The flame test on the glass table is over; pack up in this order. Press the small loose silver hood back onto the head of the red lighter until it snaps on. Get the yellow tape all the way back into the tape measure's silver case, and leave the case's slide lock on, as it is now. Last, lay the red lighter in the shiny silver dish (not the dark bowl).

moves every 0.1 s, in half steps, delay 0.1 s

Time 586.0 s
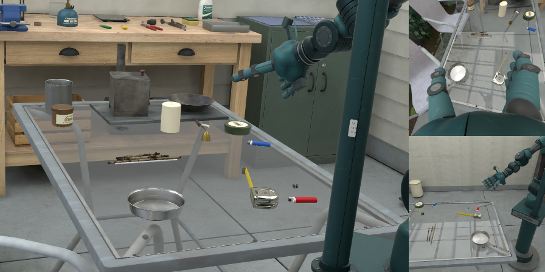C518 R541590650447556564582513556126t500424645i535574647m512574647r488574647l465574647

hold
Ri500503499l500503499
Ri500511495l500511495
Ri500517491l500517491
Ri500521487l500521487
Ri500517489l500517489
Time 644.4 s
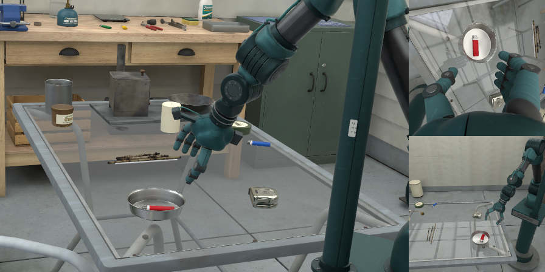C518 R502640631460585533494461592079t500450645i535547647m512547646r488547647l465548647

hold
hold
hold
hold
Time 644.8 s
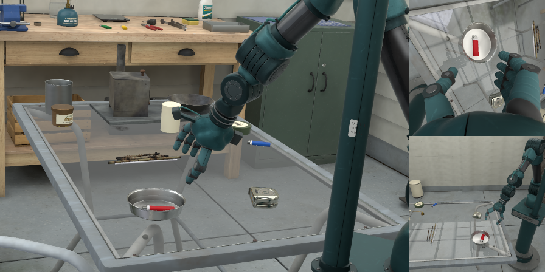C518 R502640631460585533494461592079t500450645i535547647m512547646r488547647l465548647

done
